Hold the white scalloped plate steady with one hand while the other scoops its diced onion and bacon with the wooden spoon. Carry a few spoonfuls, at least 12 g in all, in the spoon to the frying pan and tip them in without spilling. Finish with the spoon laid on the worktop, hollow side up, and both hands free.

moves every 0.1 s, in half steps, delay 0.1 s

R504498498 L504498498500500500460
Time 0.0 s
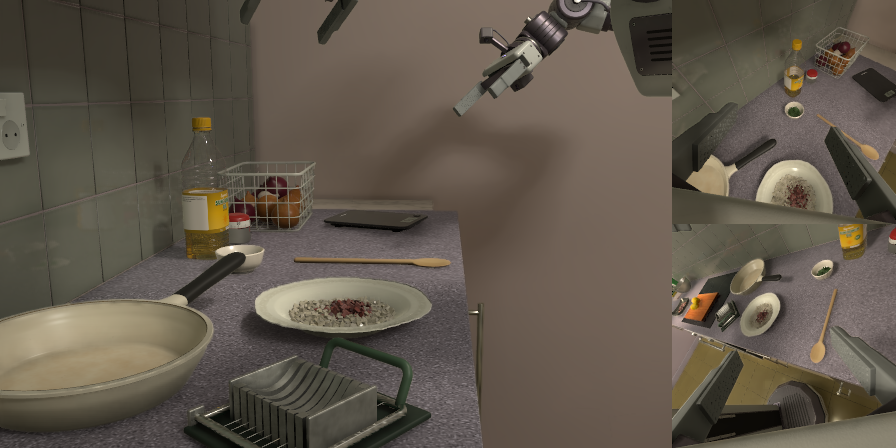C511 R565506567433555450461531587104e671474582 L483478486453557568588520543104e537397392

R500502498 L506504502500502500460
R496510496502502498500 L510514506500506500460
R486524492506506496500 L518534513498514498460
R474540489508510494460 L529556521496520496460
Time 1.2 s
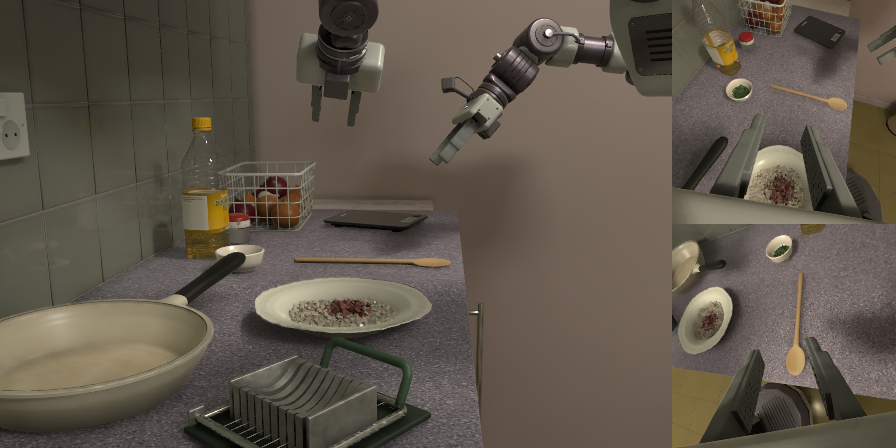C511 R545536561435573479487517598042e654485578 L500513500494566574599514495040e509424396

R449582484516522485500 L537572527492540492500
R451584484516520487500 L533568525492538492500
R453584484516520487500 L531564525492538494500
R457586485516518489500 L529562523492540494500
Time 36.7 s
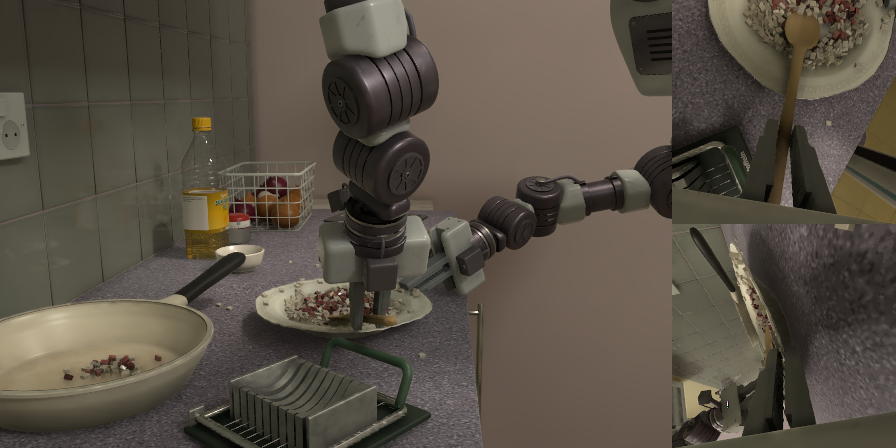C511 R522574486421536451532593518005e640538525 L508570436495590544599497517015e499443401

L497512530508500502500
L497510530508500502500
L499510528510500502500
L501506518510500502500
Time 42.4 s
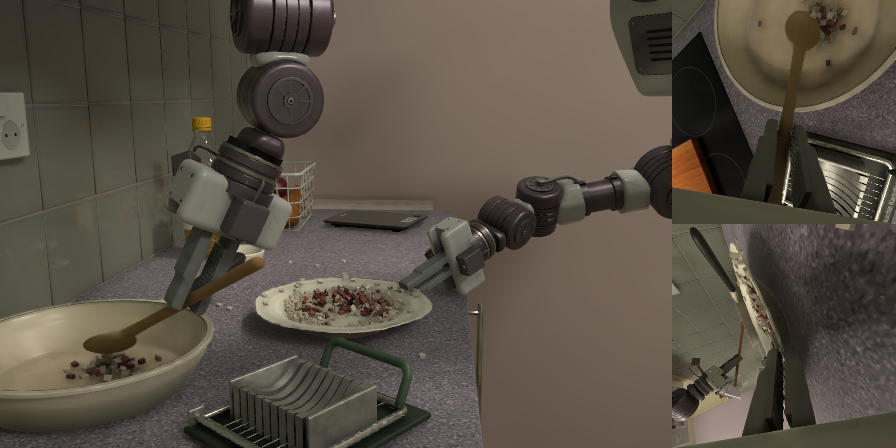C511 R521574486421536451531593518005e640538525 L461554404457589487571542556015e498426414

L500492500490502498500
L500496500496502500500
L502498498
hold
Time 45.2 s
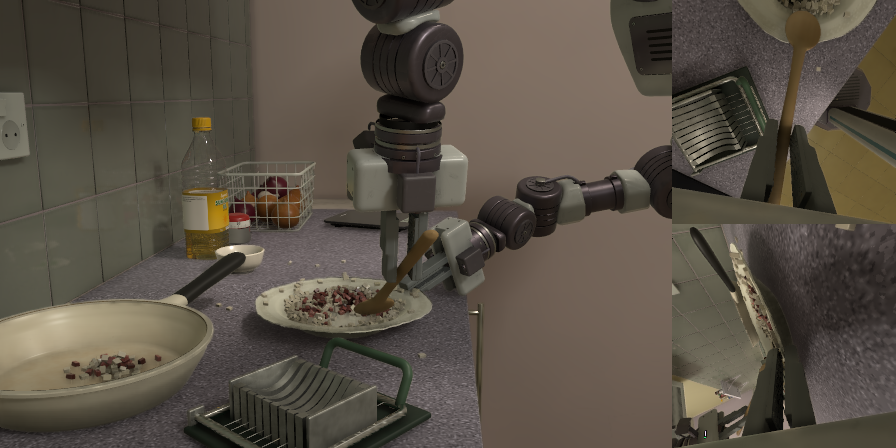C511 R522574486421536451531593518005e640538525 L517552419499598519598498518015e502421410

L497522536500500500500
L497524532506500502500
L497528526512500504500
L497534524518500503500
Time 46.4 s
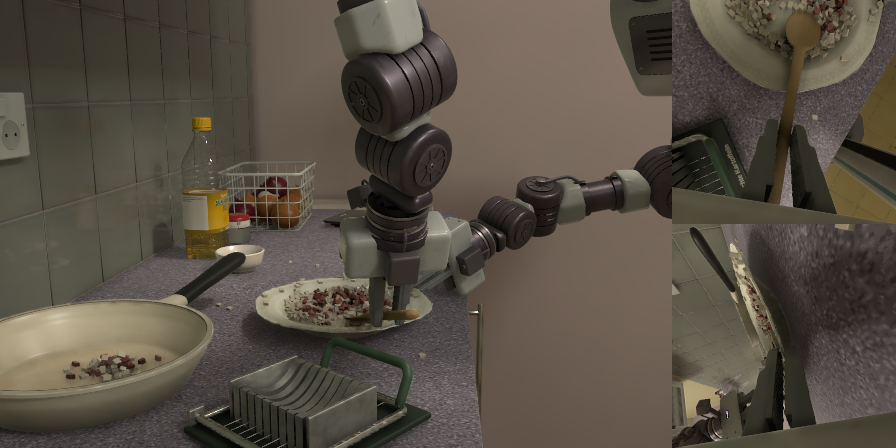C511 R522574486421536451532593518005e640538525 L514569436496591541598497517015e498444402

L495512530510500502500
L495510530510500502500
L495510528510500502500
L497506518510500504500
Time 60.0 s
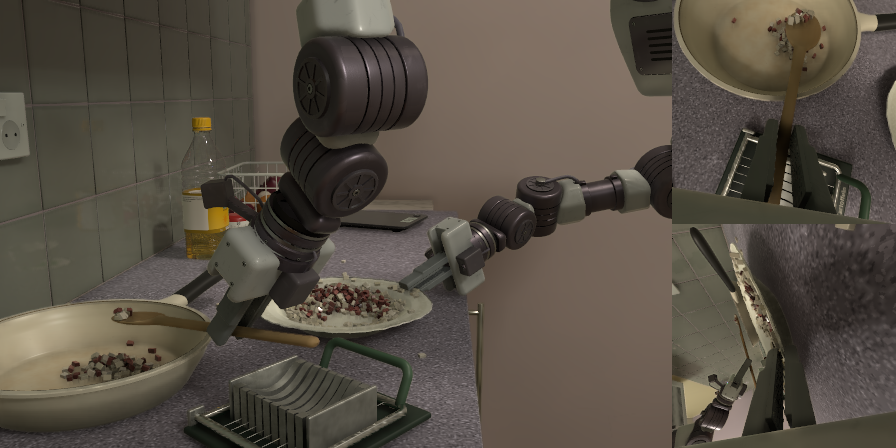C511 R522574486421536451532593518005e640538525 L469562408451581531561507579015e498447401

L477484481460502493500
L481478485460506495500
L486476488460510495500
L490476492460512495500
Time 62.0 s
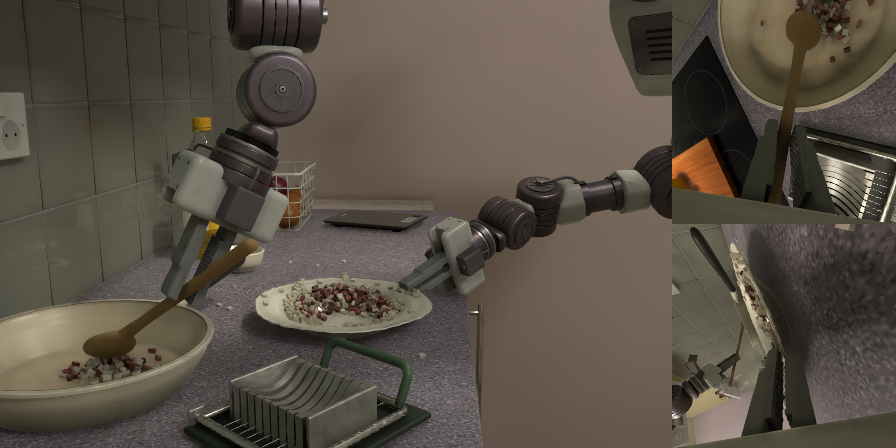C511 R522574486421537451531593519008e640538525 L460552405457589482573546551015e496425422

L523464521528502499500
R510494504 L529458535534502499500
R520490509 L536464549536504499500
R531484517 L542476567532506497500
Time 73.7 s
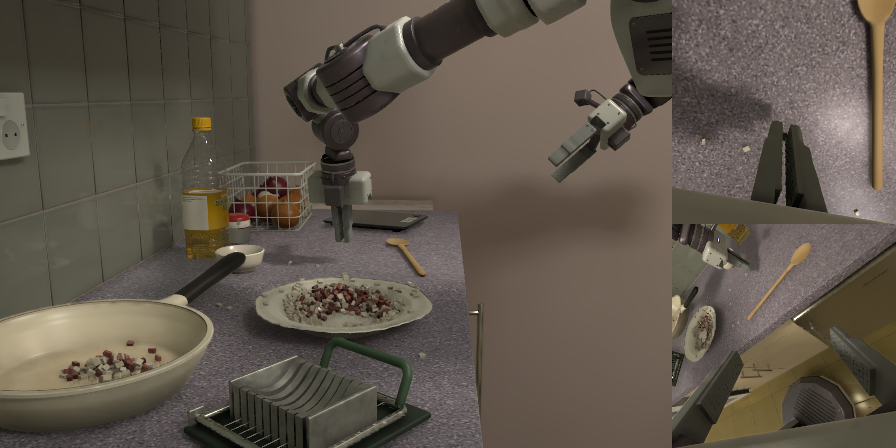C511 R602537562426567501535537586104e717495559 L504574562507598520595500468006e509495490

L502496492
L501496482502498500500e487500480
L501494462506494500500e470506449
L498494438508488500500e455504415
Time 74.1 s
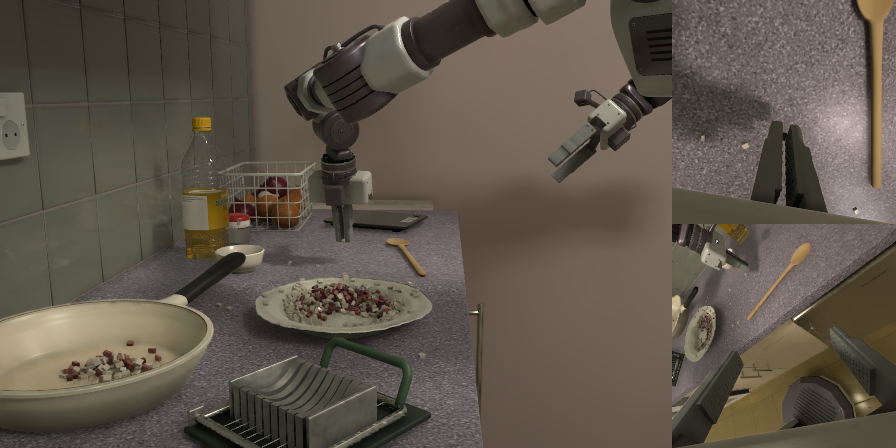C511 R602537562426567501534537586104e717495559 L504573560506598521595500469006e508495488

L497490412512482500500e446502388
L498490396514480500500e447496368
L502490386514478498500e457496357
L502488384514478498500
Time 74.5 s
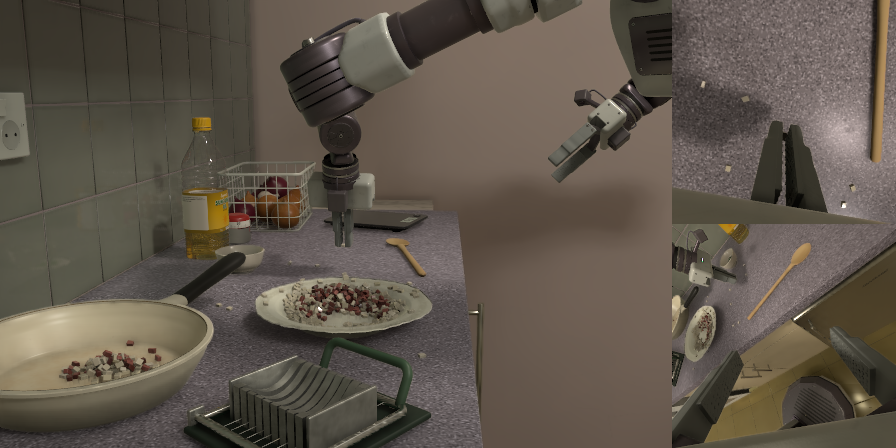C511 R602537562426567501534537586104e717495559 L504572543503596529598503481006e498496467

L500488386516478497500
L498488386516478499500e491482352
L498490386516478499500
R502498498 L498488386516478499500
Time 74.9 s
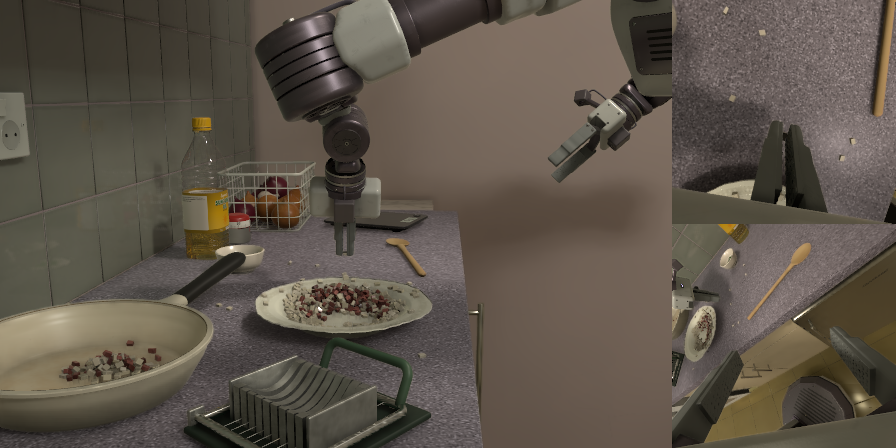C511 R602537562426567501534537586104e717495559 L503569521498592539600503497006e494493438

L498488386516476497500
L500488386516478497500
L500496392514480498500
L499512406512482500500
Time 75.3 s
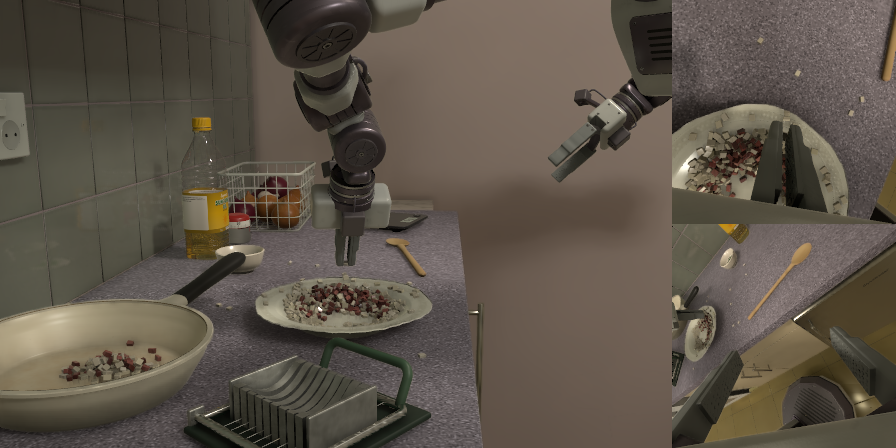C511 R602537562426567501534537586104e717495559 L503568498492588547599502512006e495479412

L499528424512484500500
L498538444510488500500
L499538460506490500500
L499532472504494500500
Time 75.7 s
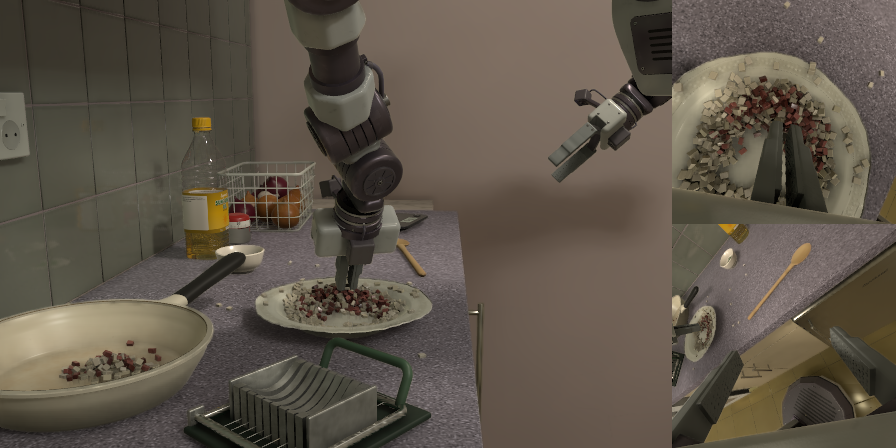C511 R602537562426567501535537586104e717495559 L502573484488585552597500522006e496467404

L501520484504496500513
L502508492
hold
hold
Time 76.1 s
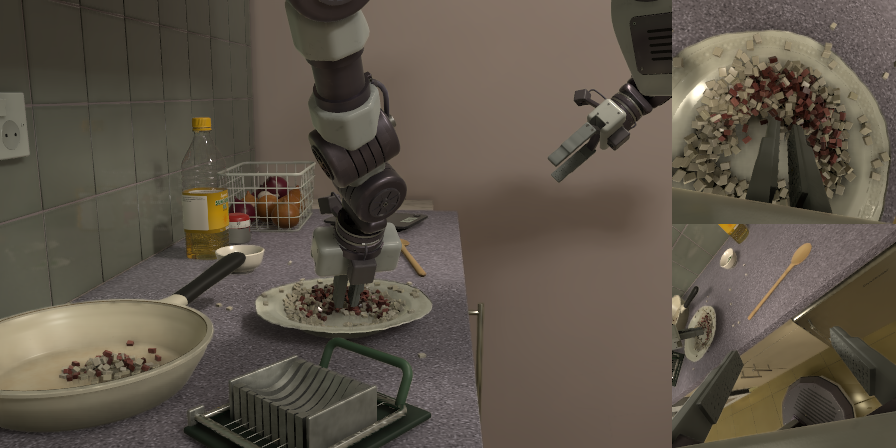C511 R602537562426567501535537586104e716495559 L502577481487584553597499525015e497469403

hold
hold
L500494502
L500484508498500500500
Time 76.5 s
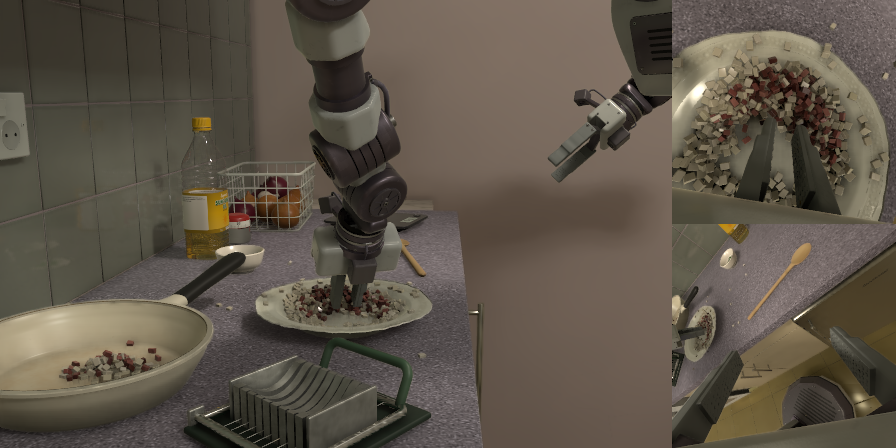C511 R602537562426567501535537586104e717495559 L502577481487584553597500525019e497469403

L497470522496500500500
L495454540494500498500
L492454562492498498500
L489466584490498496500
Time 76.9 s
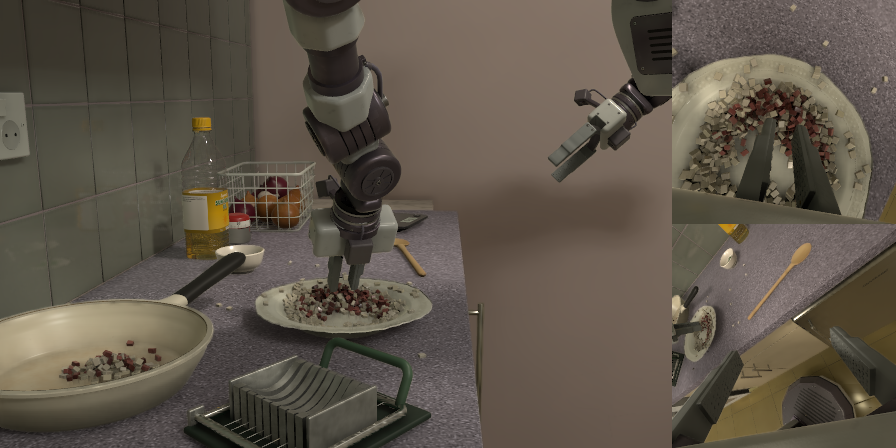C511 R602537562426567501535537586104e717495559 L501571487487585551597500525019e496468404

L485486601488496496500
L482500607486496496500
L484508609484496497500
L484512607484498497500e495580636
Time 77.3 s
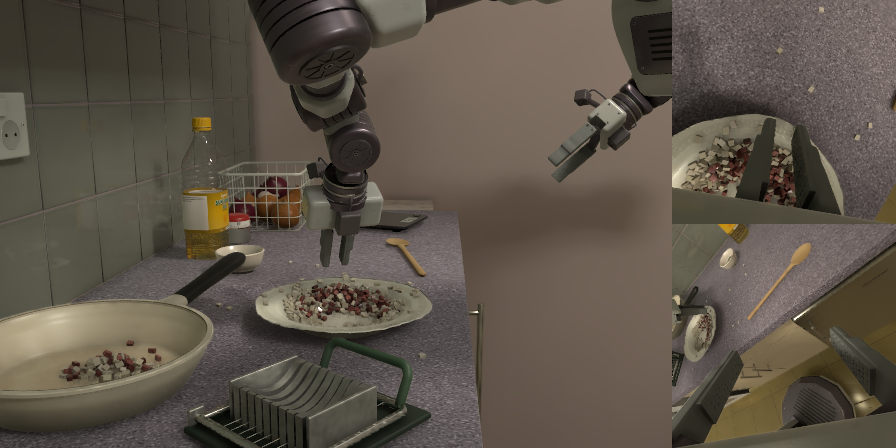C511 R602537562426567501535537586104e717495559 L498569507488589544596499527019e495483415

L486512609484498497500
L486512609484498497500
L486510609484498497500
L486510607486496496500
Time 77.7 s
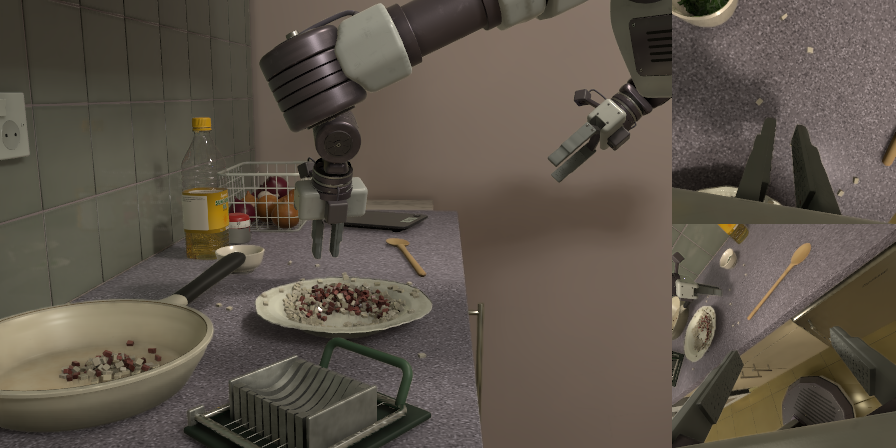C511 R602537562426567501535537586104e717495559 L494571529491594534596499529019e495496442

L485510599486496498500
L487510588488498498500
L488508568490498498500
L492504546
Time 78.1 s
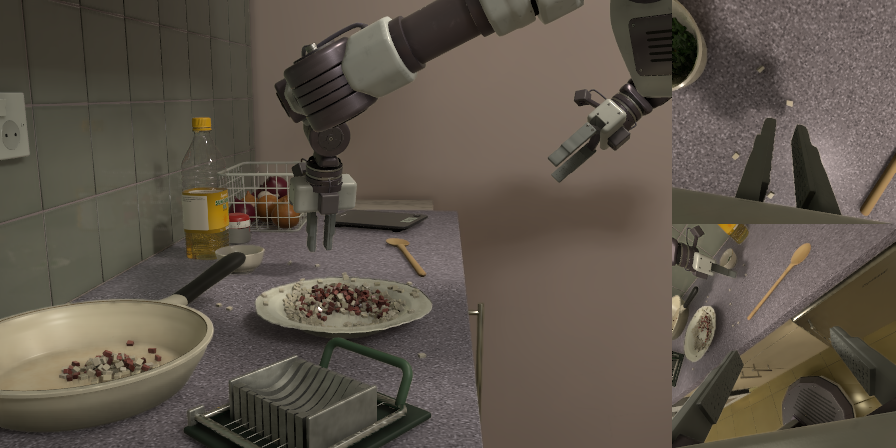C511 R602537562426567501535537586104e717495559 L492573549493597525595499531019e500497469

L495502522
L498500506500500502500
hold
hold
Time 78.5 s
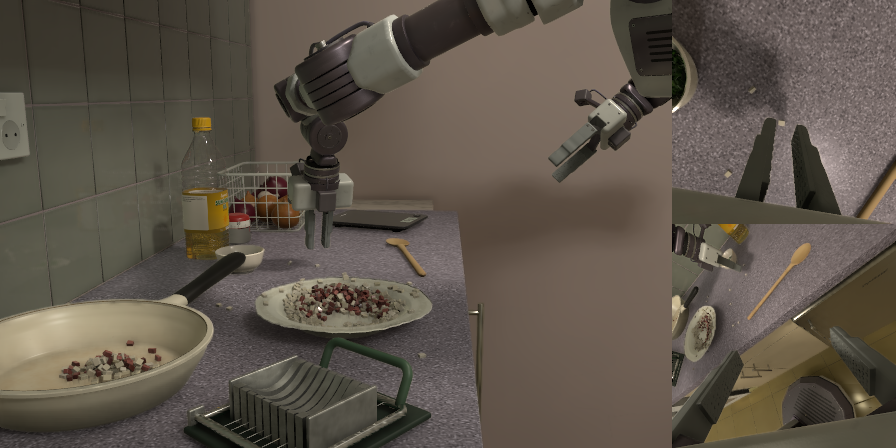C511 R602537562426567501535537586104e717495559 L491574554492597523595500531019e502495478

hold
hold
hold
L500508498500496500500
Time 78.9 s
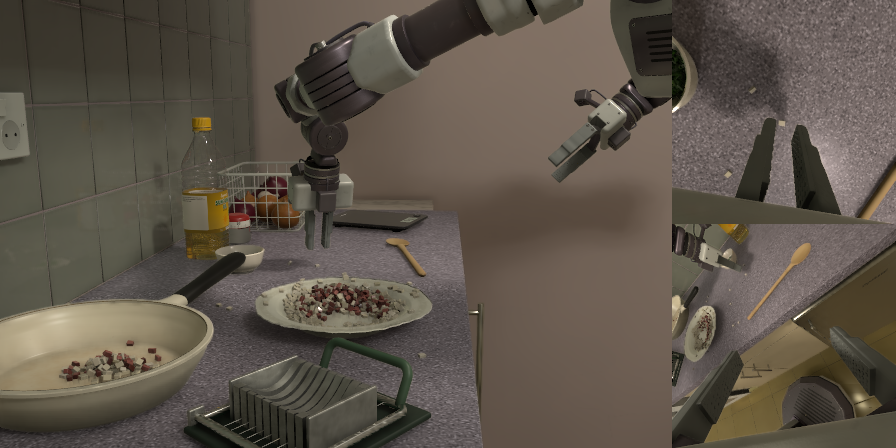C511 R602537562426567501535537586104e717495559 L491574554492597523595500531019e503496478

L500518500500494500500
L500532502500492500500
L498536504500490500500
L498534502500490500500
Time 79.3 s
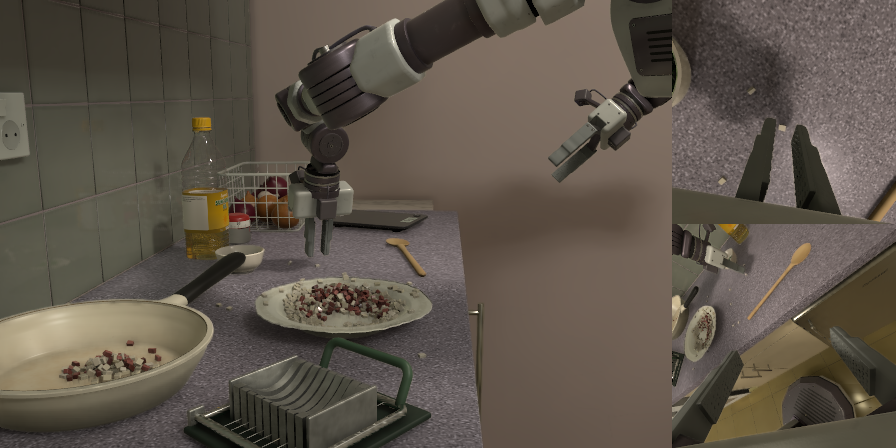C511 R602537562426567501535537586104e717495559 L490579554491597523594500535019e504497479

L498524502500492500489
L500516500
L502508498
hold
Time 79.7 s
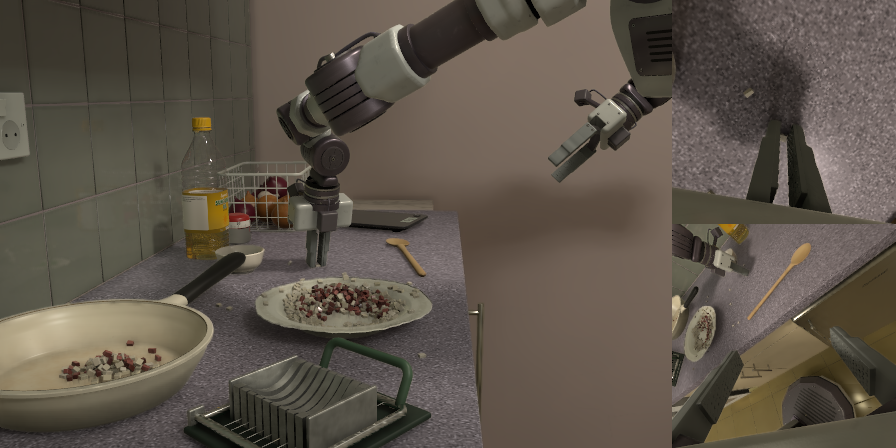C511 R602537562426567501534537586104e717495559 L490583555491597522592500539007e506499481

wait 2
L502500498
L502492498
L502480498
L500460498
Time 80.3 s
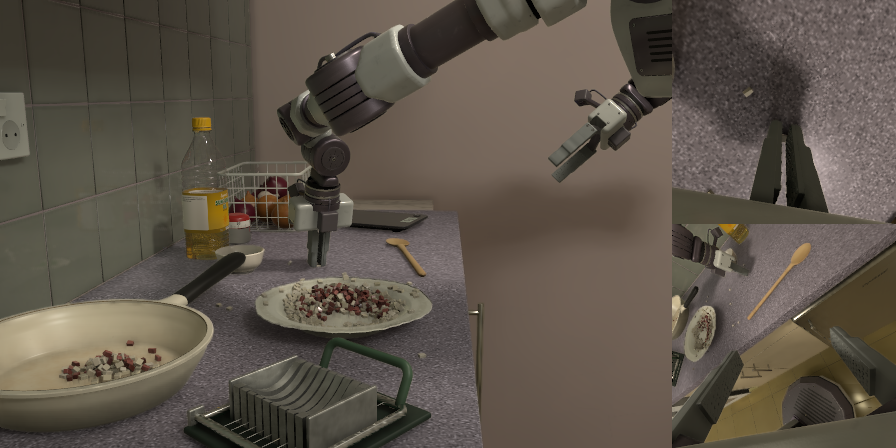C511 R602537562426567501535537586104e717495559 L490583555491597522592500539007e506499481

L500448496
L500452498
L502468496
L502484498
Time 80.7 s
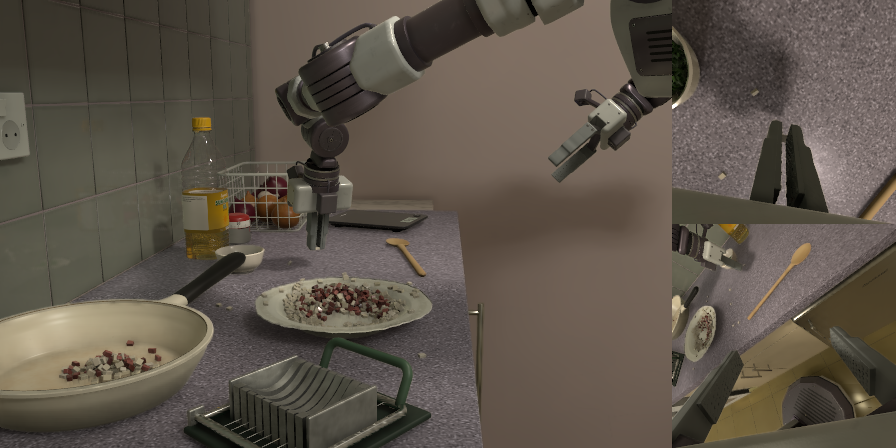C511 R602537562426567501534537586104e717495559 L490575555490597522592500539007e504496480

hold
hold
hold
hold
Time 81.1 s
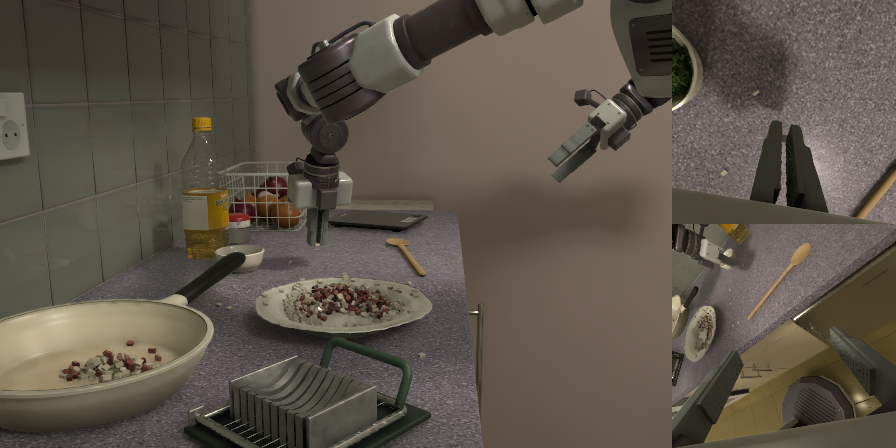C511 R602537562426567501535537586104e717495559 L490573555491597522592500539007e503495480

hold
hold
hold
hold
hold
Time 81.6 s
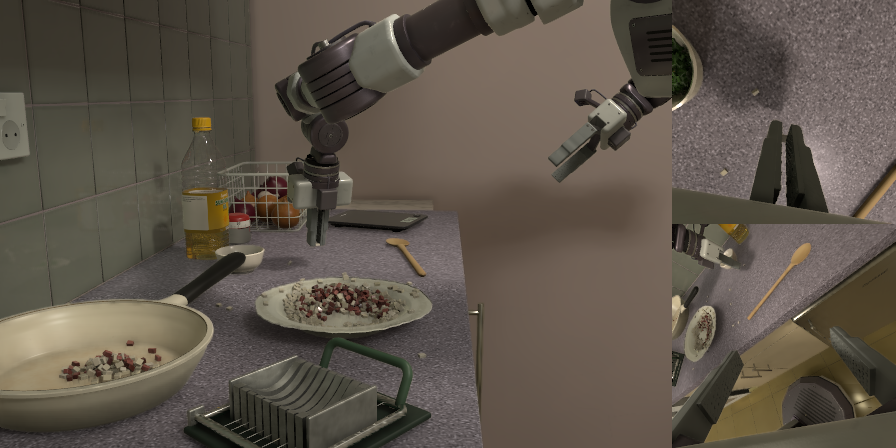C511 R602537562426567501535537586104e717495559 L490573555491597522592500539007e503495480

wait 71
L504496488502500502500
L505494476504498502500
L508494454506498502500
L510492434508498504500
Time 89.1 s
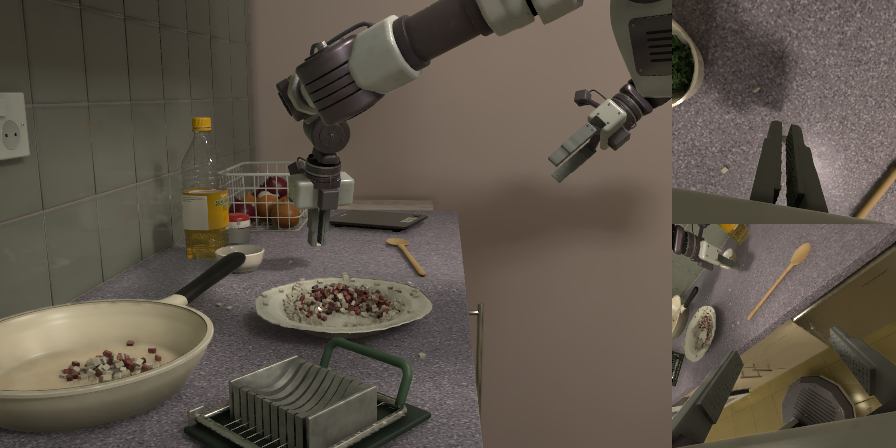C511 R602537562426567501534537586104e717495559 L490573553490597523592500540007e502496477

L511492412508496506500e469502399
L515490399510496506500e468492385
L516488393512496504500
L518488391512496504500
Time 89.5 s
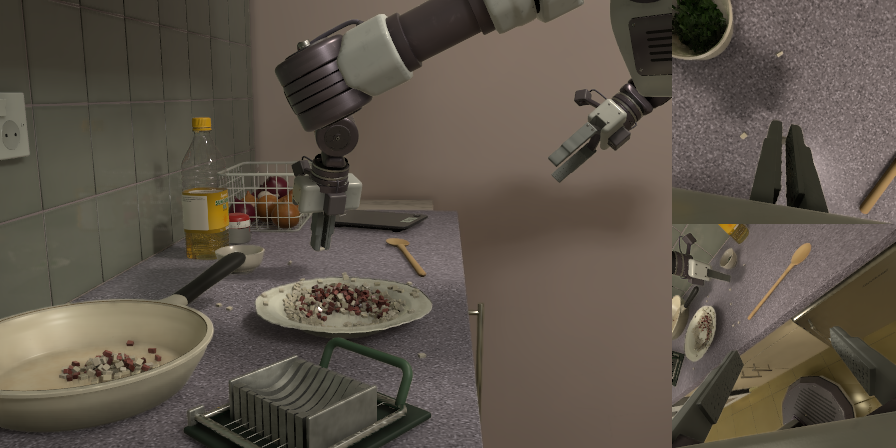C511 R602537562426567501534537586104e717495559 L492571538485595529591501542007e497497458

L518488391512496504500
L518490391512496506500e496472374
L516488391512496506500e502460376
L516490391512496506500e504442380
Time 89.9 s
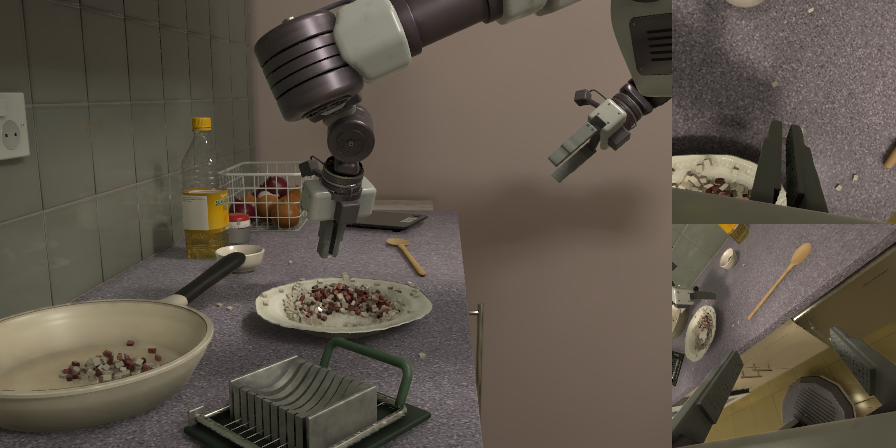C511 R602537562426567501534537586104e717495559 L496569517481591536590501544007e494492433

L516490393512496506500
L516494395512496506500
L517506407512498504500
L513522425510498504500
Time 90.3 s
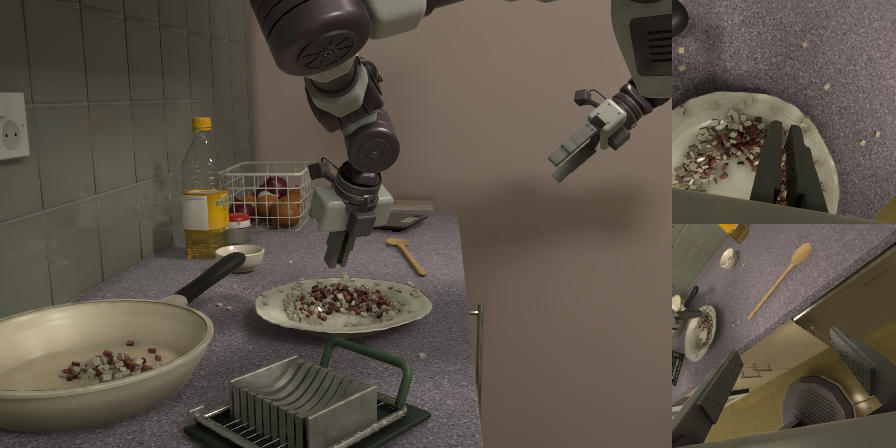C511 R602537562426567501534537586104e717495559 L499568496477587543588501547007e495478410

L508536444508498504500
L505540458506498504500
L503534470504498502500
L505522480504498502513
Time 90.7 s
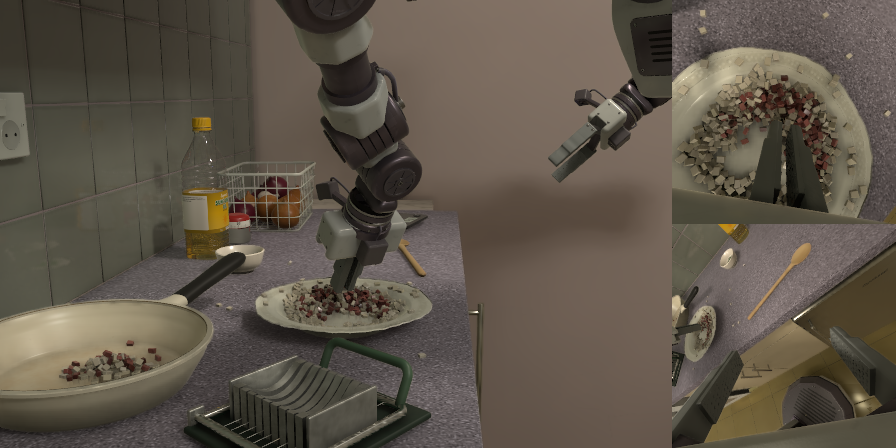C511 R602537562426567501535537586104e716495559 L500574483474585546588500548007e497472404

L504510490
hold
L502498500
L502498500
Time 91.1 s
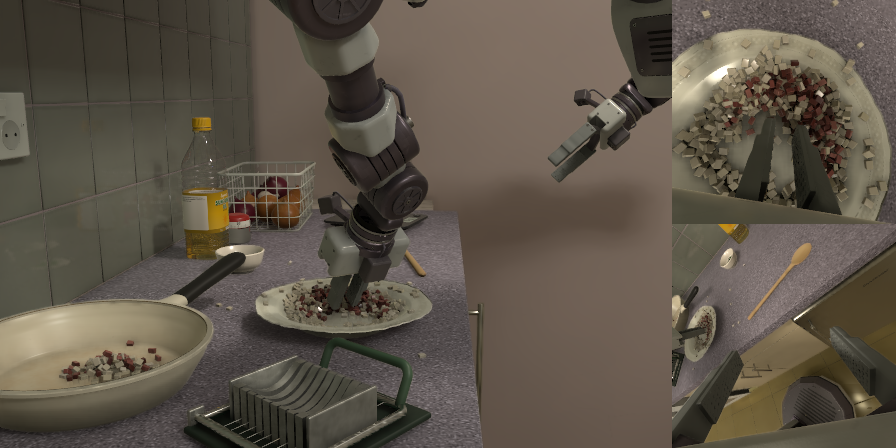C511 R602537562426567501534537586104e716495559 L501577481473584548587500549020e497473403

L500492504500498500500
L496482512500496498500
L493464528498492498500
L488452544498488496500
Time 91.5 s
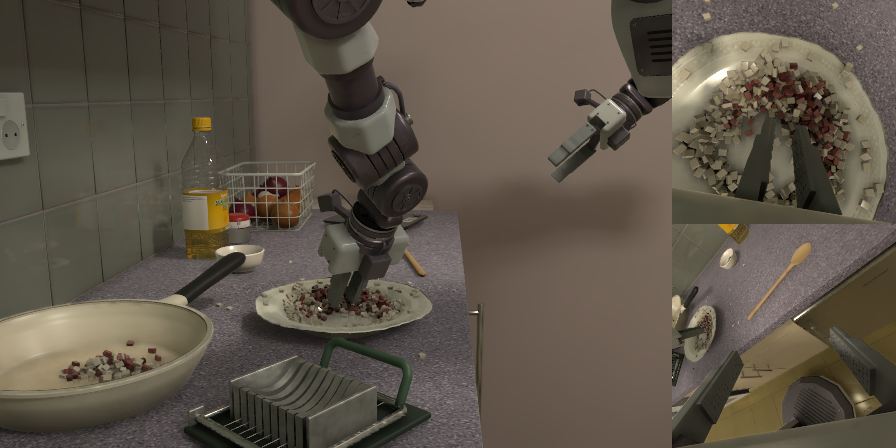C511 R602537562426567501535537586104e716495559 L500576482473584547587500550020e497473403

L480456567496482496500
L471470583496476494500
L465488597494474494500
L463500601494472494500
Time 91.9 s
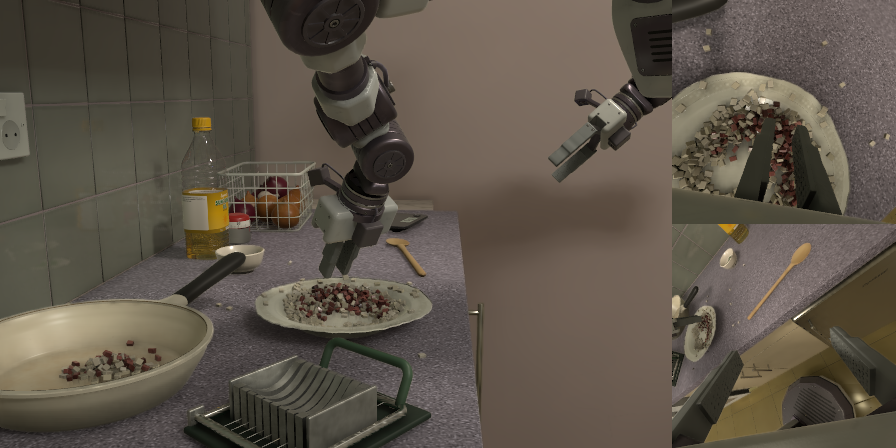C511 R602537562426567501535537586104e716495559 L497568494470586542580498559020e496478409

L466508603494472494500
L467508601494470494500
L469508601494470494500
L471508601494472494500
